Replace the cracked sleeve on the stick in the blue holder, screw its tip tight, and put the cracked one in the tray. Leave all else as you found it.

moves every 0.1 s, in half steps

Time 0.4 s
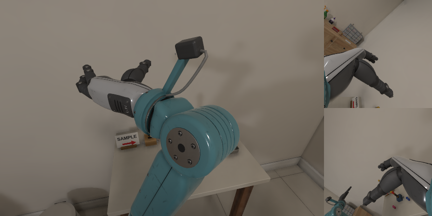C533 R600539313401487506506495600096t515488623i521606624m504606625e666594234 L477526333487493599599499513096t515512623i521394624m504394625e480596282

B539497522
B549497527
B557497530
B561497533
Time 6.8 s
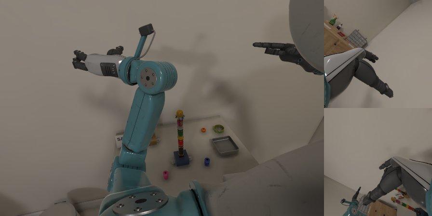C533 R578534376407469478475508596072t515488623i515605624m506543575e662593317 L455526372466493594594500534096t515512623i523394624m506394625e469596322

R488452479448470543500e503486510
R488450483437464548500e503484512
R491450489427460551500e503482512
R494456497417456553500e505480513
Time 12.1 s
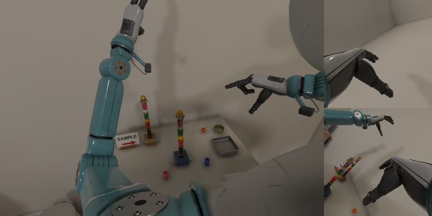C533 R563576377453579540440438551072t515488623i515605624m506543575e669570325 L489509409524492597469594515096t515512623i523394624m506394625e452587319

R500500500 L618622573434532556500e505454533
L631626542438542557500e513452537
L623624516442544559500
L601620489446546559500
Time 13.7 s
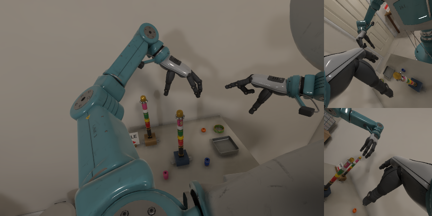C533 R563576377453579540440438551072t515488623i515605624m506543575e669570325 L513571385504600505404503528096t515512623i523394624m506394625e459551335

L482498482489510511500
L487498489493506507500
L494498495496504504500
L498500498
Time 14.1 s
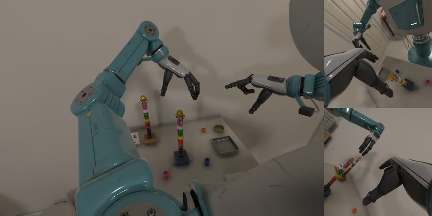C533 R563576377453579540440438551072t515488623i515605624m506543575e669570325 L510571382500600500405500532096t515512623i523394624m506394625e460549335

L500500500
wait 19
Ri500498501 Li500502501
Rt500506502i500488502 Lt500495501i500509501m500506500
Rt500511501i500483499 Lt500489501i500514501m500512500
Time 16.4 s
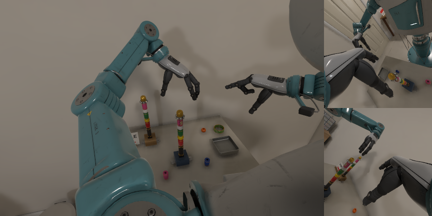C533 R563576377453579540440438551069t515489623i515602625m506543575e669570325 L510571382500600500405500532096t515511623i523398625m506395625e460549335

Rt500511501i500486497 Lt500488501i501512500m500512500
Rt500510500i500490490 Lt500487500i501510500m500512500
Rt500509495i501490484 Lt500488500i500511500m500512500
Rt500511489i500496492 L500506500t500488500i500512500m500512500
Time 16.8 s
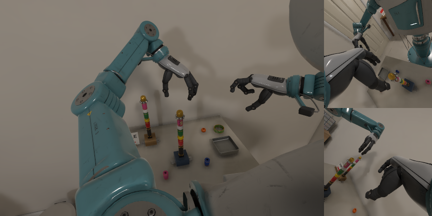C533 R563576377453579540440438551044t515503624i516581615m506543575e669570325 L510571382500600500405500532067t515495624i524414626m506411625e460549335

Rt500512483i500497492 L500530498t500488500i500511500m500512500
Rt501515493i501492497m500500499 L502558498t500489500i500511500m500512500
Rt499498501i500499497m501500500 L502568498t500490500i500506500m500510500
Rt500500496i500501499 L502564498t500498500i500504500m500505500
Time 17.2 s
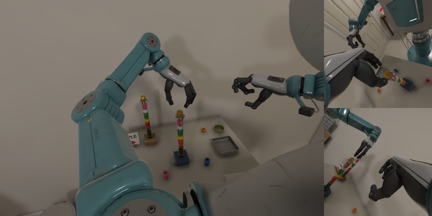C533 R563576377453579540440438551027t516518612i516575608m506543574e669570325 L511579382500600500405500532042t515483624i524426626m506425625e458555334

L500554498t500497500i500502500m500503500e489524491
Rt500501494 L500542500500506500500i500503500
Rm499500500 L500522500500536500500t501486497i499508498m500507498
L500508500500570500500t500499500i500501500m500501500
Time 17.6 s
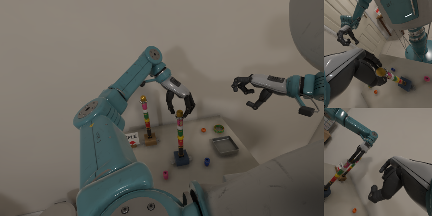C533 R563576377453579540440439551030t516516607i516578608m507543574e669570325 L511589382500600500409500542031t515476624i524432625m506430625e460558335

L502500500500588500500t500501500i500498500m500499500e583462536
L502500500500588500500e585446532
L502496500500576500500e575436519
L502498498500564500500i500499500e563434510
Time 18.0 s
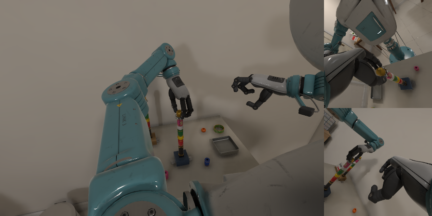C533 R563576377453579540440438551030t516516607i516578608m506543574e669569325 L511590382500600499449501586033t515477624i524430625m506430625e477548341

L500498500502556500500e560438508
L498498502502538500500e542458502
hold
hold
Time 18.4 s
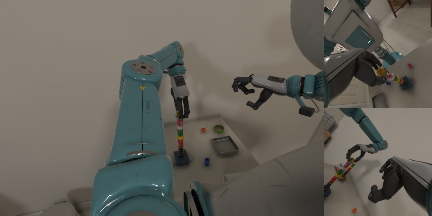C533 R563576377453579540440438551030t516516607i516578608m506543574e669570325 L511589382500600500475500597033t515477624i524429625m506429625e485540342

L500500500500500500500
L500500500
hold
Li500501500m500501500
Lt500496500i500505500m500504500
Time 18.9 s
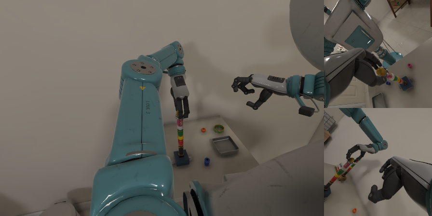C533 R563576377453579540440438551030t516516607i516578608m506543574e669570325 L511589382500600500475500597033t515477624i524429625m506430625e485540342

hold
Lt500496500i500505500m500504500
Lt500497500i500505500m500504500
Lt500497500i500505500m500504500
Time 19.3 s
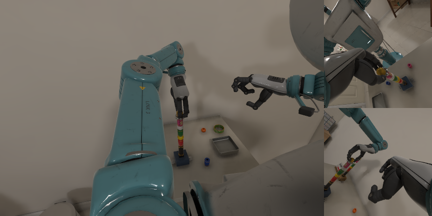C533 R563576377453579540440438551030t516516607i516578608m506543574e669570325 L511589382500600500475500597023t516473624i524436625m506435625e485540342

Lt500497500i500505500m500504500
Lt500501500i500500499m500505500
Li500499500m500502500
Lt500495499i500503499m500500499
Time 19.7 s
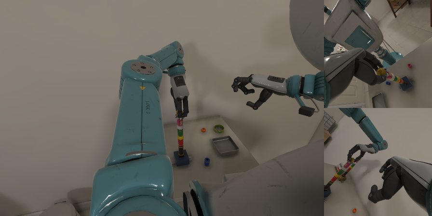C533 R563576377453579540440438551030t516516607i516578608m506543574e669570325 L511589382500600500475500597022t515474624i524437625m506438626e485540342

Lt500491498i499504499m500500499
Lt500494499i499504499
Lt500495499m500502499
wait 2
Lt501492498i500505499m500503499
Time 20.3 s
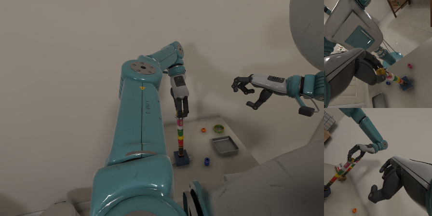C533 R563576377453579540440438551030t516516607i516578608m506543574e669570325 L511589382500600500475500597019t515472624i524438625m506437625e485540342

L500500500500492500500t502485496i499508498m500506498
L500500502500454500500t502478493i498511496m500510496
L500500502500412500500t502477493i498512496e412484480
L498502500498390500500t503476492i498512496m499512495
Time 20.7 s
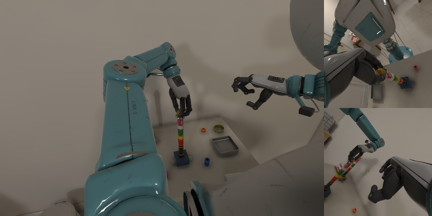C533 R563576377453579540440438551030t516516607i516578608m506543574e669570325 L511589382500600501446499584017t514470624i524440625m507438625e476538340

L498500498498386500500t505474490i498513495m499513494e374492452
L500500500500386500500t505473490
L500500500500384500500e396474434
L498500500500384498500
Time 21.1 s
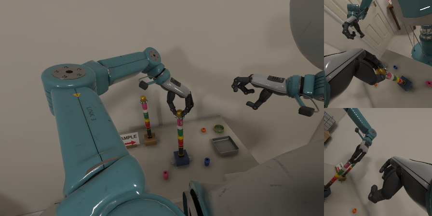C533 R563576377453579540440438551030t516516607i516578608m506543574e669569325 L511589382499600500400499506016t514470624i525440625m507438625e452535329

L498500500500388498500e440448436
L500500498500400498500
L502500498500410498500
L502500500502420500500t506473490e529406471
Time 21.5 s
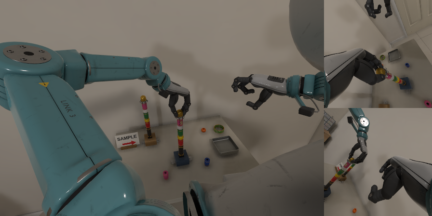C533 R563576377453579540440438551030t516516607i516578608m506543574e669570325 L511589382500600500416500445016t514470624i525440625m507438625e445522318

L502500500500434500500
L500500500500444500500
L498500500500450500500e555436491
L498500500500450500500e535466495
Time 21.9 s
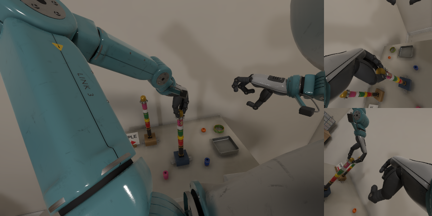C533 R563576377453579540440438551030t516516607i516578608m506543574e669569325 L511589382500600500450500413016t515470624i525440625m507438624e456504315

L498500500500444500500e524484502
L500500502500434500500e515498509
L502500502500428500500e506516521
L500500502500416500500e509532535
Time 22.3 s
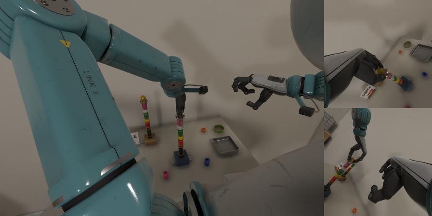C533 R563576377453579540440438551030t516516607i516578608m506543574e669569325 L511589382500600500489500401016t515470624i525440625m507438624e460504317

L500500502500402500500e521546550
L500500500500390500500e547538555
L500500498500386502500
L502498498500386502500
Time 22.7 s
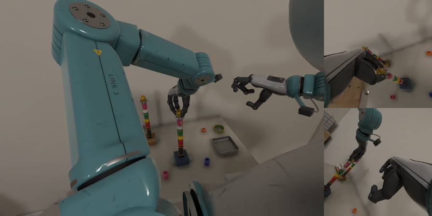C533 R563576377453579540440439551030t516516607i516578608m506543574e669569325 L511589382500600500569500428016t515470624i525440625m507438624e469511327

L504498498500386502500e576532543
L502500500500386500500
L500500500498386500500
L502500498498386500500
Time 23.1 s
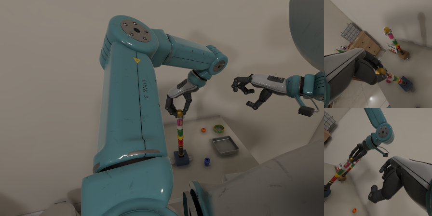C533 R563576377453579540440439551030t516516607i516578608m506543574e669569325 L511589382500600500600500503016t515470624i525440625m507438624e484518335

L502500498500388502500e564540524
L502500500500402502500
L502498500500424500500t506473489i497513495m499513495
L500498500500440500500e519526510
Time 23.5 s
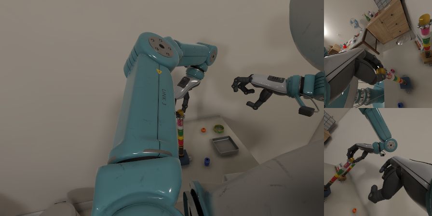C533 R563576377453579540440439551030t516516607i516578608m506543574e669570325 L511589382500600500577500564016t516470624i525440625m507438625e493527339

Re500498500 L498500500500446500500e534504501
L500500500500456500500e543490494
L502498502500476500500
hold
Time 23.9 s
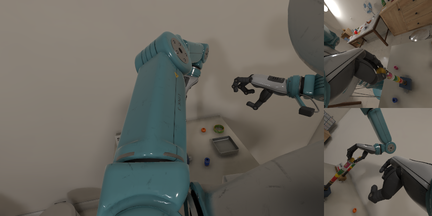C533 R563577377453579540440439551030t516516607i516578608m506543574e669570326 L511589382500600500559500581016t518470624i525439625m507439625e500527339

Lt502474490i497515495
hold
Lt501481494i498511497m499509497
Lt500494499i499503499m500503499
L498500500502512500500t500501500i500499500m500499500
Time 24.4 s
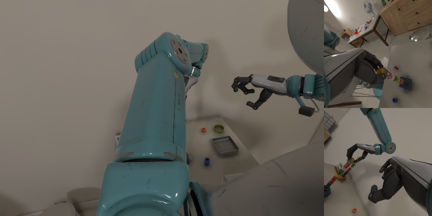C533 R563576377453579540440438551030t516516607i516578608m506543574e669570326 L511589382500600499558501581017t518471624i525439626m506438625e500527339

L498502498502552500500t500501500e476476494
L498502498500590500500t500501499i500498499m500498499e459468490
L500500500500610498500t500501499i500498499m500497499
L500500502500614500500t499504500i500494500m500494500
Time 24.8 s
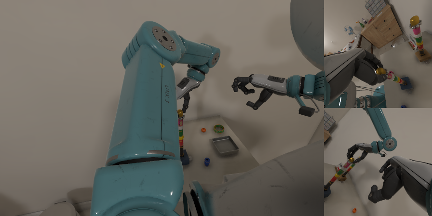C533 R563577377453579540440438551030t516516607i516578608m506543574e669569325 L511589382500600500593500538022t518473624i525436625m507436624e493521337

L500498500500612500500t498504500i499494500e436466480
L500500498500612498500t498502501e413488484
L500500500500612498500t498500500i499499500
L500500502502612498500
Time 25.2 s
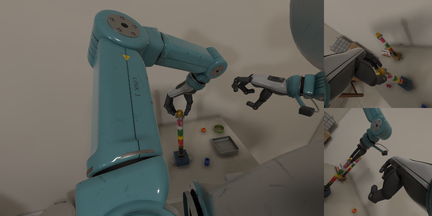C533 R563576377453579540440438551030t516516607i516578608m506543574e669569325 L511589382500600500594500466031t517476624i524431625m507431625e477515333

L500500500500612500500
L500500500500612500500t499500500
L498502500500612498500e402514455
L498502500500610498500
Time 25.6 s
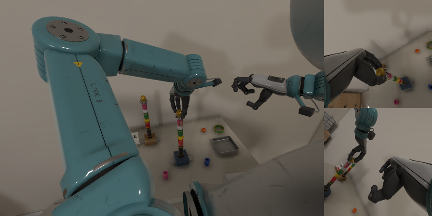C533 R563576377453579540440438551030t516516607i516578608m506543574e669569325 L511589382500600500529500404030t515476624i524431625m507431625e457516325

L498500500500604498500
L498500502500598498500e439528464
L498502502498588500500
L498502502498580500500
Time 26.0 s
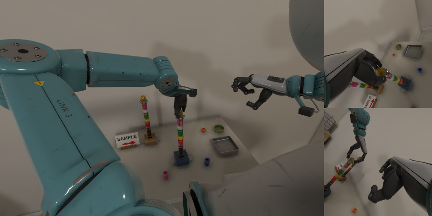C533 R563576377453579540440438551030t516516607i516578608m506543574e669569325 L511589382499600500458500409030t515476624i524431625m507431625e444522317

L500500502500576498500e472556499
Re500502500 L500500502500578498500e477580510
L498502502500584500500e492584521
L496502500500590500500
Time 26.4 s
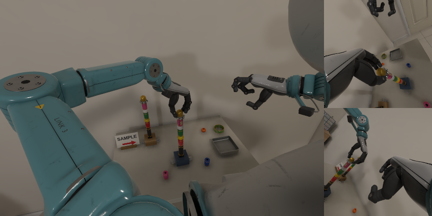C533 R563576377453579540440439551030t516516607i516578608m506543574e669569325 L511589382500600500420500440030t515476624i524431625m507431625e440536319

L500502500500600500500
L502500500500610500500
L502500500500614498500e582524566
L500500500500614500500
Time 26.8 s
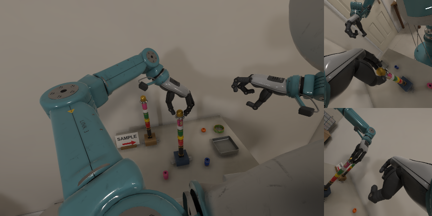C533 R563576377453579540440439551030t516516607i516578608m506543574e669569325 L511589382500600500402500521030t515476624i524431625m507431625e451545330

L500500500500614500500
L502502500500610502500e622494552
L502500500502588502500
L500498500502568504500
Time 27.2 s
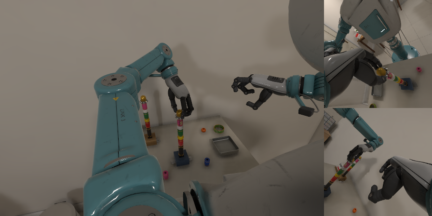C533 R563577378453579540440439551030t516516607i516578608m506543574e669570326 L511589382502600500443501582030t515476624i524431625m507431625e473545340

L500500500502558504500e571474513
L500500500502552504500e566458508
L500498502502532502500
hold
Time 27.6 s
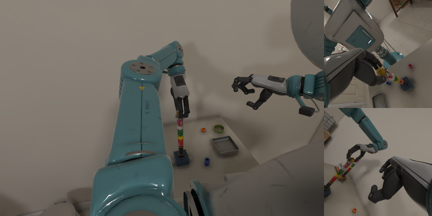C533 R563576377453579540440438551030t516516607i516578608m506543574e669569325 L511589382501600500475500597030t515476624i524431625m507431625e485540342

hold
hold
L500498500t500498500i500502500m500502500
Lt500496500i500504500m500504500
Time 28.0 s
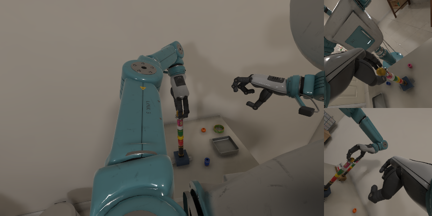C533 R563576377453579540440438551030t516516607i516578608m506543574e669569325 L511589382500600500475500597029t515475624i524432625m507431625e485540342

Lt500496500i500504500m500505500
L500500500500498502500t500496500i500504500m500505500
L500500500t500496500i500504500m500505500
Lt500501500i500504500m499500500
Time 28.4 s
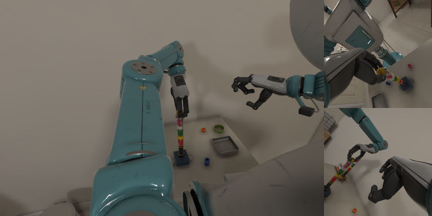C533 R563576377453579540440438551030t516516607i516578608m506543574e669569325 L511589382500600500474500597021t515472624i524436625m507436625e486540342

L500500500500498500500t500499500i501500500m500501500
L500500500500490500500t501492498i500502499m500504498
L500500500502454500500t501485496i499505498m500507497e451488491
L498500502502412500500t501488497m500506498
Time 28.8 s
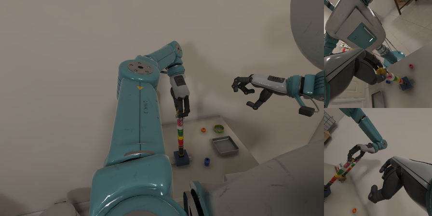C533 R563576377453579540440438551030t516516607i516578608m506543574e669569325 L511589382499600500468500595019t515471624i524437625m506437625e481539341

L496500500500390500500t501487497m500506498
L498500500498386498500t502486496i499506498m500507497e374498452
L500500500500386498500t502484495i499507498m499508497
L500498500500386500500t503482494i498508497m499509496
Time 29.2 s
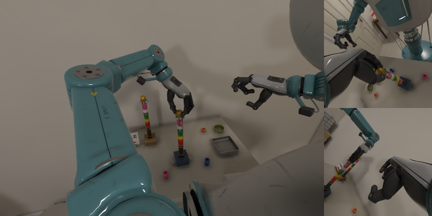C533 R563576377453579540440438551030t516516607i516578608m506543574e669569325 L511589382499600500407499536017t515470624i524438625m507437625e457537332

L500498500500386500500i498508498
Re500502500 L500500500500388498500e437454438
L502498498502398496500m500509497
L502498498502410498500
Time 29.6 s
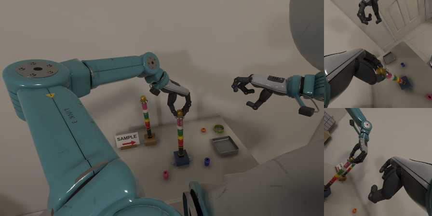C533 R563576377453579540440438551030t516516607i516578608m506543574e669570325 L511589382499600500409499458017t515469624i524437625m506437625e444528320

L500500500500420500500e519414472
L502500500500428500500
L502500500500434500500
L500500500500438500500e565422490
